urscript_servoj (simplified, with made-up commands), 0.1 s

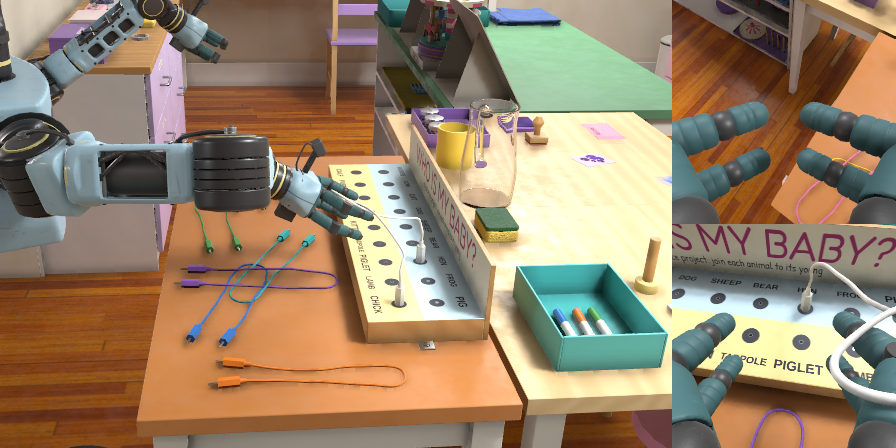R joints 105 50 -118 126 25 -79 -165, 561 -208 125, 85 -21 -48, -23 -97 0, 69, tips 19 -42 131, 19 43 131, -19 42 131, -19 -42 131. L joints 39 62 -6 98 51 -80 110, 591 480 238, 75 15 -64, 20 -98 0, 18, tips 19 17 109, 19 -17 109, -19 -17 109, -19 17 109. Torso joints 561. Base. Camera -73 -1308 696, 44 80 -42, 88 -47 2
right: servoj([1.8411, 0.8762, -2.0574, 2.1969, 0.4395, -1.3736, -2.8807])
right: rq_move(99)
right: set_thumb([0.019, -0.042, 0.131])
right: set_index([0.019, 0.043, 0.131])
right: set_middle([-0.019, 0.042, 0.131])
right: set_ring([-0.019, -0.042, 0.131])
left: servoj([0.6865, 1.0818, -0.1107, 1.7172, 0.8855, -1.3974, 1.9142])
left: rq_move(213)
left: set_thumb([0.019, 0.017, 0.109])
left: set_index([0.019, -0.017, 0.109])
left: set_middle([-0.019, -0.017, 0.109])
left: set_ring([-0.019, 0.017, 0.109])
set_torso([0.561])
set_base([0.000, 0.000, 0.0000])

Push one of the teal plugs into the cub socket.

right: servoj([1.7980, 0.7090, -2.0123, 2.1409, 0.4778, -1.4636, -2.8203])
right: rq_move(102)
right: set_thumb([0.019, -0.040, 0.129])
right: set_index([0.019, 0.040, 0.131])
right: set_middle([-0.019, 0.040, 0.131])
right: set_ring([-0.019, -0.040, 0.130])
left: servoj([0.6873, 1.0813, -0.1111, 1.7157, 0.8861, -1.3975, 1.9135])
set_base([0.000, 0.000, 0.0003])
